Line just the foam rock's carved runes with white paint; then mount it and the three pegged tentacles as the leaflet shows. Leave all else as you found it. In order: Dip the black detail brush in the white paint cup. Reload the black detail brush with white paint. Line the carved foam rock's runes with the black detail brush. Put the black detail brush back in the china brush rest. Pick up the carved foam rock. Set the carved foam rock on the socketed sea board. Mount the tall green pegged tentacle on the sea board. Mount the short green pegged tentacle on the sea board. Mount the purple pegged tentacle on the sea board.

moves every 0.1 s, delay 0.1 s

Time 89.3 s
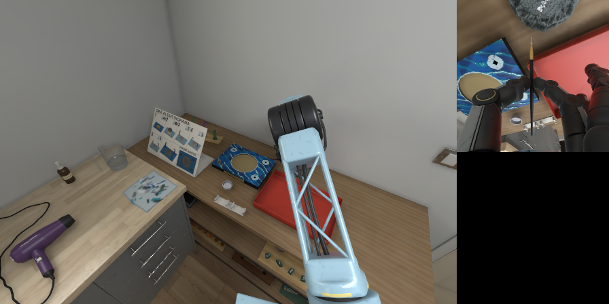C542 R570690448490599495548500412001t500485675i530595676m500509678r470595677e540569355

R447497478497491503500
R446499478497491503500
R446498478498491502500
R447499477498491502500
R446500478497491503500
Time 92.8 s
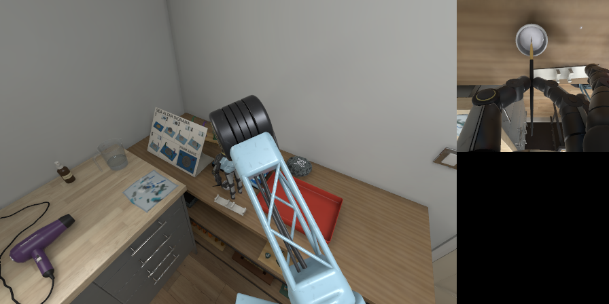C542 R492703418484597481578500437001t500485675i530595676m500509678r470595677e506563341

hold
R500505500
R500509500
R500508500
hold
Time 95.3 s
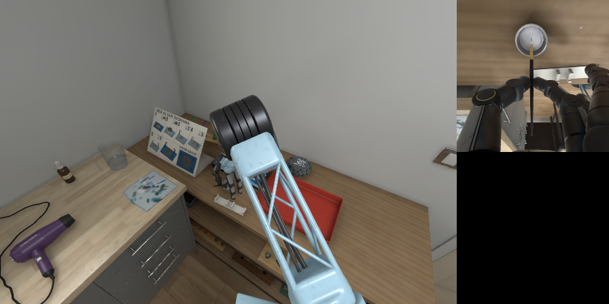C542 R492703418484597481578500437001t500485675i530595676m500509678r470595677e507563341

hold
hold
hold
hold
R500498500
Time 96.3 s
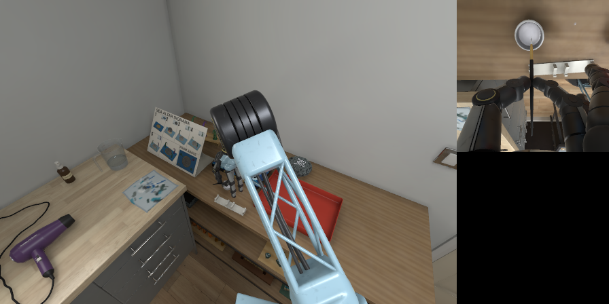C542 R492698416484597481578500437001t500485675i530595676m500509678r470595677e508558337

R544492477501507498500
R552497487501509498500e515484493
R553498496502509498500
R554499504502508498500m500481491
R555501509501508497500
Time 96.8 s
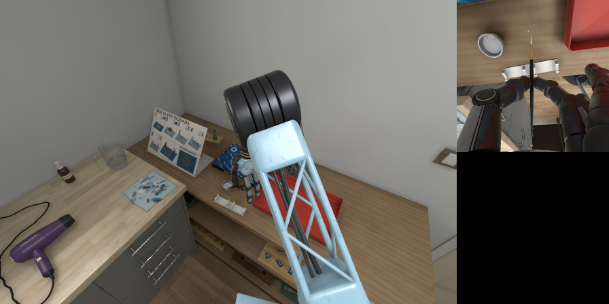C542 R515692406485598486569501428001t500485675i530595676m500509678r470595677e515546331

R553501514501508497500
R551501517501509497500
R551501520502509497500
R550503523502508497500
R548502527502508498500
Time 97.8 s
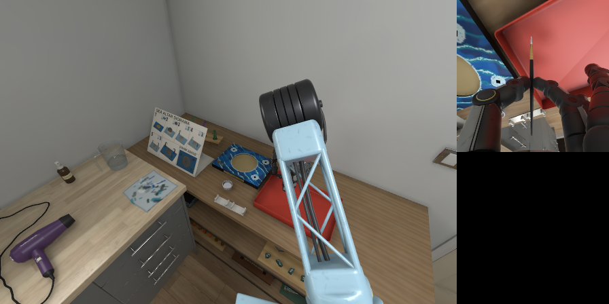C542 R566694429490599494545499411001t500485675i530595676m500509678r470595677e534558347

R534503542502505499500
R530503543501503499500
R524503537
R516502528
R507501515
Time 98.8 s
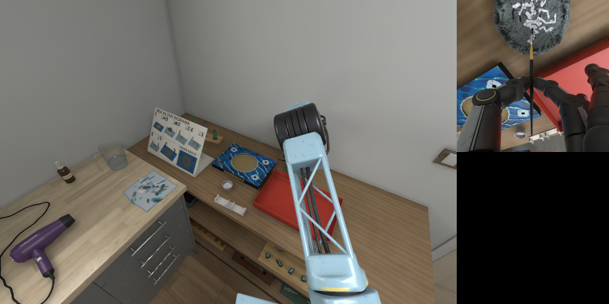C542 R585696453493600496538499407001t500485675i530595676m500509678r470595677e547578360

R498504499
hold
hold
hold
hold
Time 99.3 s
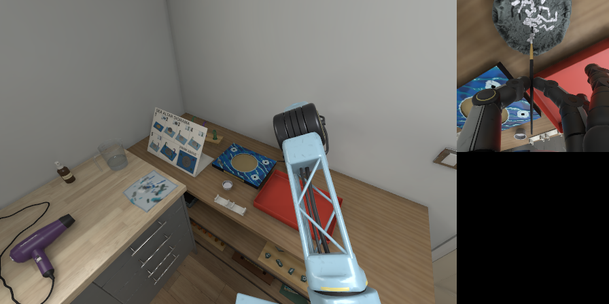C542 R584697453493600496538500407001t500485675i530595676m500509678r470595677e547578360

R499500499
R498500498
R497500497
R497500498
hold
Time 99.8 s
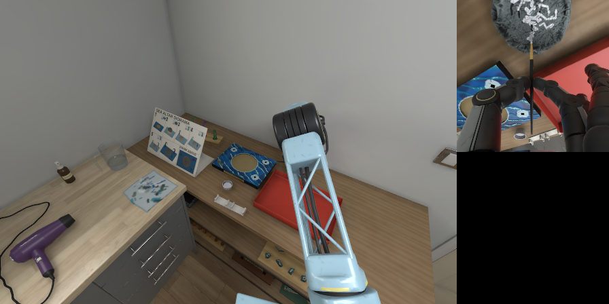C542 R584697452493600497538500407001t500485675i530595676m500509678r470595677e546577360

R500499499
R501496500
R504494501
R510495505
R516499508
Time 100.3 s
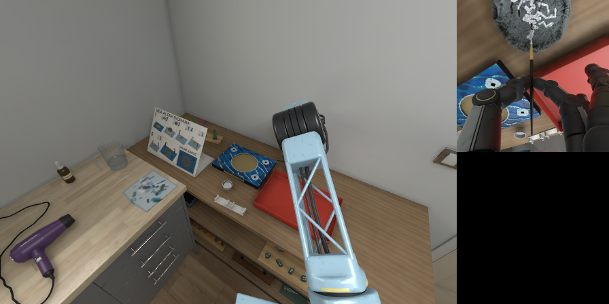C542 R583696452492600497538500407001t500485675i530595676m500509678r470595677e546577359

R513502506
R505503502
R498503500
R498504499
hold
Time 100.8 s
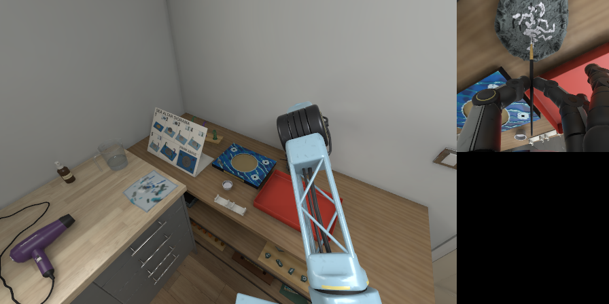C542 R588696454492600496538500407001t500485675i530595676m500509678r470595677e550579361

hold
R498499499
R497500498
R496500498
R497500498
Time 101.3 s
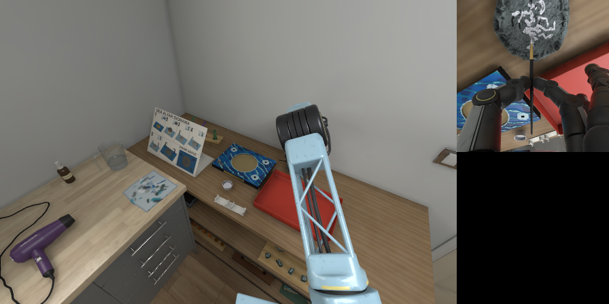C542 R587697454492600496538500407001t500485675i530595676m500509678r470595677e549579361

R497500497
R497500497
R497499497
R498499498
R499500499
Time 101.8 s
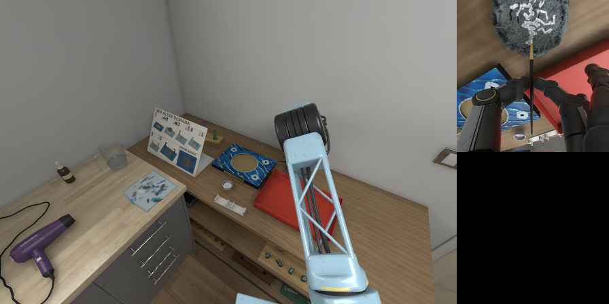C542 R586697452492600496538500407001t500485675i530595676m500509678r470595677e548578360

R500499500
R501496501
R503493502
R505495506
R507498509
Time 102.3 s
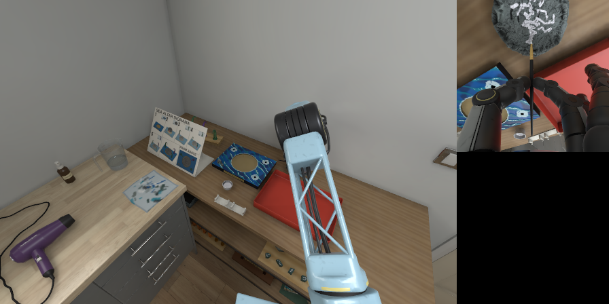C542 R585696452493600496538500407001t500485675i530595676m500509678r470595677e548577360

R508502511
R507503511
R504503507
R502501503
hold
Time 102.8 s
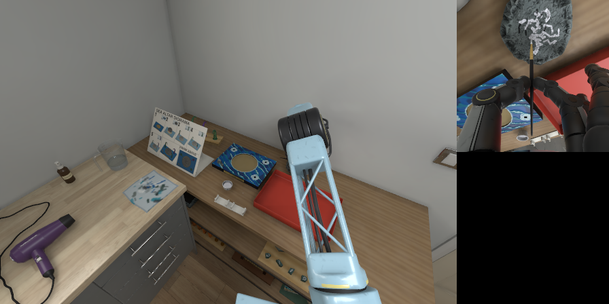C542 R589696457493600496538499407001t500485675i530595676m500509678r470595677e551582362

hold
R499502500
R498504499e495502500
R498503499
hold
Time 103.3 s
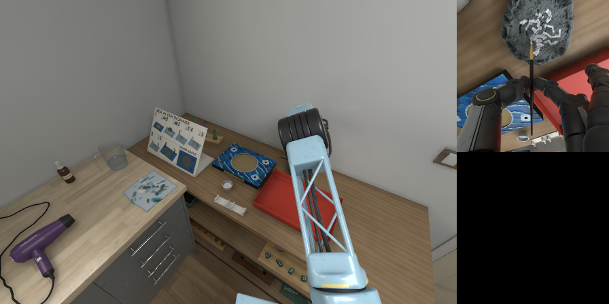C542 R589697457492600496538500407001t500485675i530595676m500509678r470595677e551583362

R501499498
R502499496
hold
R501499499
R502497501
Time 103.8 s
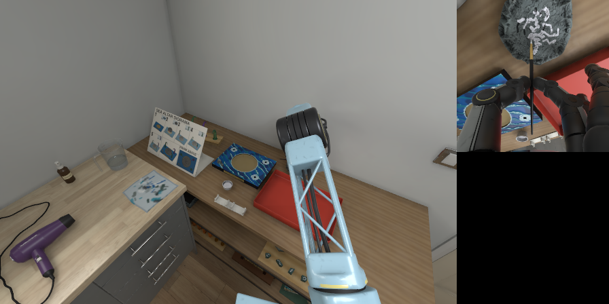C542 R589697456492600497538500407001t500485675i530595676m500509678r470595677e550582362

R504494502
R510495507
R515499512
R512503510
R504504504
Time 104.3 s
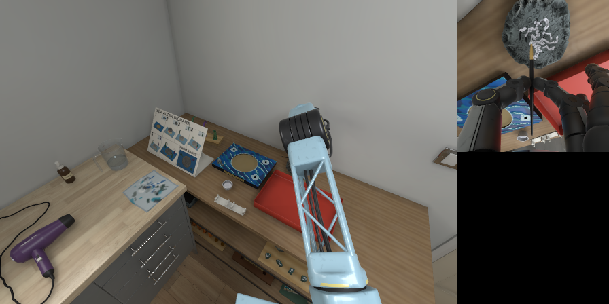C542 R593696459493600496538499407001t500485675i530595676m500509678r470595677e554585363

R499502500
R498503499
R499503499
hold
R499500500
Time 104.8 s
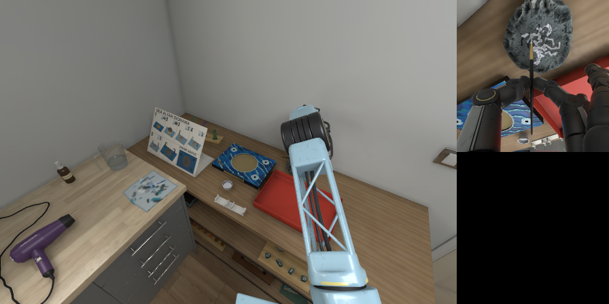C542 R593697460492600496538500407001t500485675i530595676m500509678r470595677e554586364

R498500501
R497500501
R497500500
hold
R500499500
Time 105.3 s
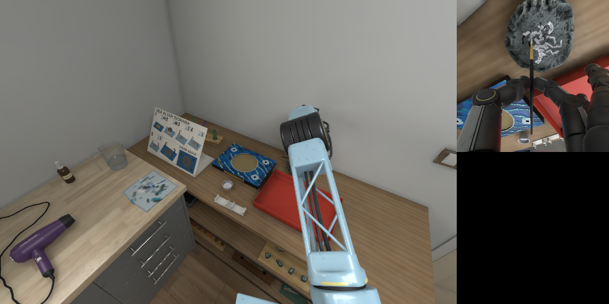C542 R592697460493600496538500407001t500485675i530595676m500509678r470595677e554586364

R501496500
R503493500
R508495499
R513498498
R515501498
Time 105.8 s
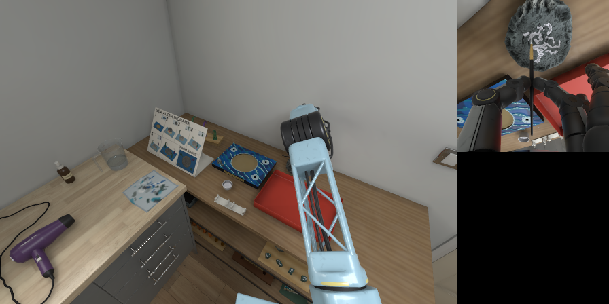C542 R593696460493600496538500407001t500485675i530595676m500509678r470595677e555586363

R514501498
R508502498
R503502499
R499503499
R498503499
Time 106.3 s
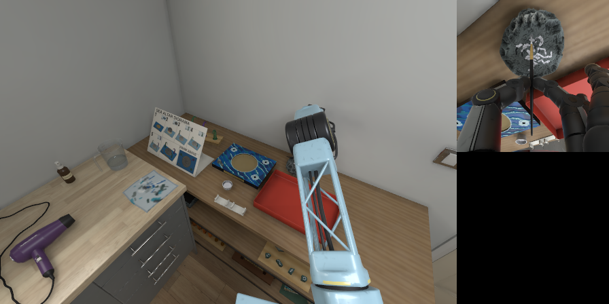C542 R598696459492600496538500407001t500485675i530595676m500509678r470595677e558586364

hold
R499501499
R498500499
R497500499
R496500498
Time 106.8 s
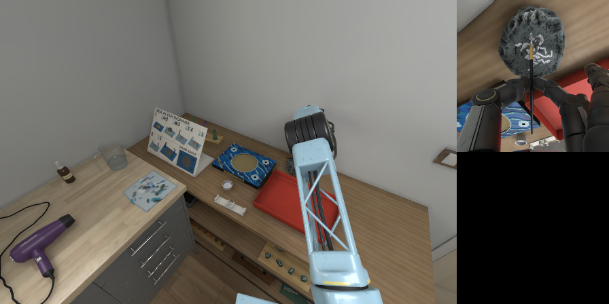C542 R598697459492600496538500407001t500485675i530595676m500509678r470595677e557586364

R496500498
R497499499
hold
R501496500
R503494500
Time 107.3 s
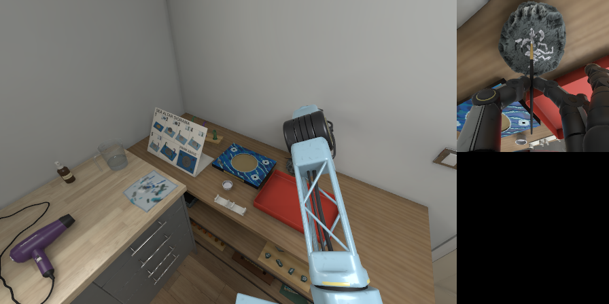C542 R596697458493600497538500407001t500485675i530595676m500509678r470595677e556585363

R506495498
R507498496
R505501496
R501503498
R499504499
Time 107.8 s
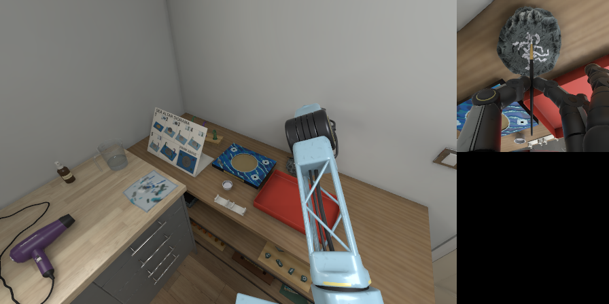C542 R598696457492600497538500407001t500485675i530595676m500509678r470595677e557584363

R499504499
R499502499
hold
R498500500
R497499500
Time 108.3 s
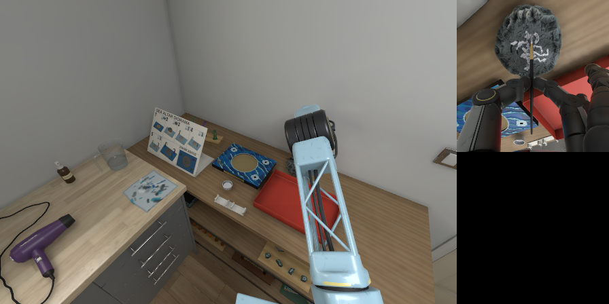C542 R598697457492600496538500407001t500485675i530595676m500509678r470595677e556584363

R495499500
R495499500
R497500499
hold
R502497500
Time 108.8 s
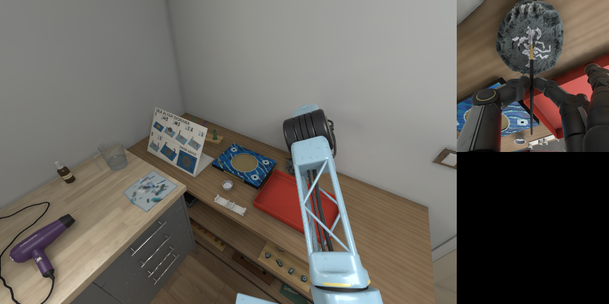C542 R596697457493600497538500407001t500485675i530595676m500509678r470595677e555584363

R503494500
R506495495
R507499491
R505502492
R501502497
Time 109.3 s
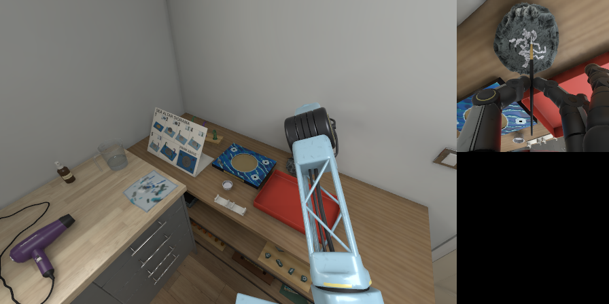C542 R598696455493600497538500407001t500485675i530595676m500509678r470595677e556582362

R498503499
R498503499
R499502499
hold
R498500500
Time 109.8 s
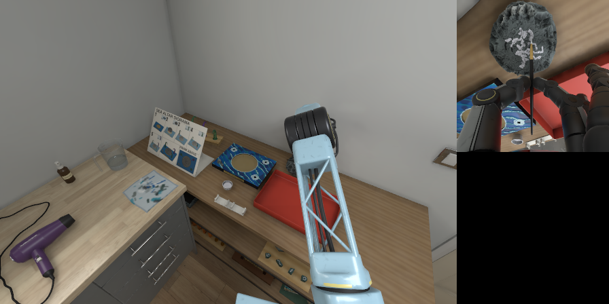C542 R598697454493600496538500407001t500485675i530595676m500509678r470595677e555581362

R496500500
R496500500
R499499500
R502496500
R502494500
